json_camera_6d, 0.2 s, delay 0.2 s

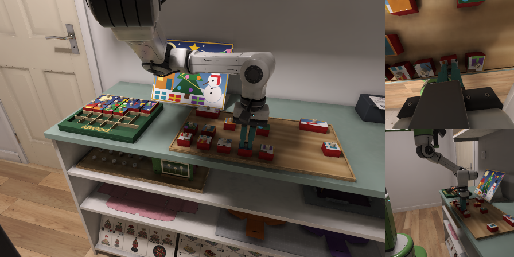R 164 41 730, -1 85 53, 98 12 -18, 12. Base. Camera 467, 0 -85 -52
{"arm": {"position": [0.164, 0.041, 0.730], "rotation": [0.218, -0.511, 0.831, 0.976, 0.120, -0.182], "gripper": 0.012}, "base": [0.000, 0.000, 0.000]}

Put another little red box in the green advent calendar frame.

{"arm": {"position": [0.163, 0.007, 0.709], "rotation": [0.274, -0.504, 0.819, 0.962, 0.148, -0.230], "gripper": 0.000}, "base": [0.000, 0.000, 0.000]}
